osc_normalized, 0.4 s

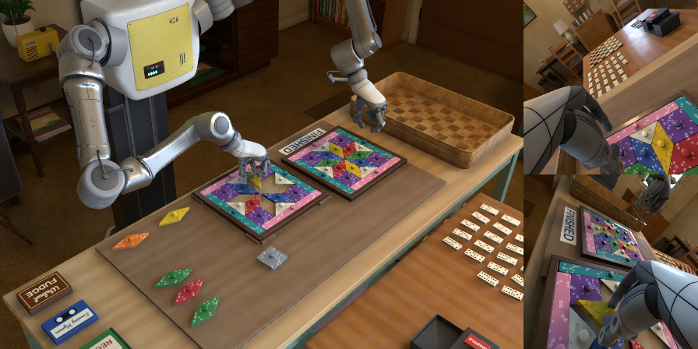R 454 50 46, 1 3 -100, 54 84 3, 1, tips 18 38 122, 19 63 124, 7 47 73, -11 45 66. L 616 369 141, 0 -1 -100, -100 -9 0, 11, tips 17 -32 122, 18 -70 124, 7 -47 80, -11 -44 71. Base. Camera 1460 -905 1092, -57 56 -60, 70 71 0

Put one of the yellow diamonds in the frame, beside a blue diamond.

[-0.002, 0.002, -0.076, 0.004, -0.002, 0.038, 1.00, 0.000, 0.000, 0.000, 0.000, 0.000, 0.000, 0.000, 0.000, 0.000, 0.000, 0.000, 0.000, 0.000, 0.000, 0.000, 0.000, 0.000, 0.000, 0.79, 0.000, 0.000, 0.000, 0.000, 0.000, 0.000, 0.000, 0.000, 0.000, 0.000, 0.000, 0.000, 0.000, 0.000, 0.000]
